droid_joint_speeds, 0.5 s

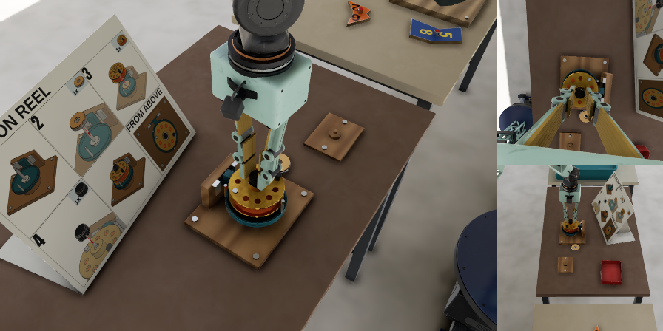R joints 47 49 88 0 44 138, 623 -644 134, 0 0 -100, -9 -100 0, 26. Torso joints 155. Camera 1066 -368 760, -54 -36 -76, -56 83 1

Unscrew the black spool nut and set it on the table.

[0.01, 0.00, 0.00, 0.01, 0.01, -1.52, 1.00, 0.000]
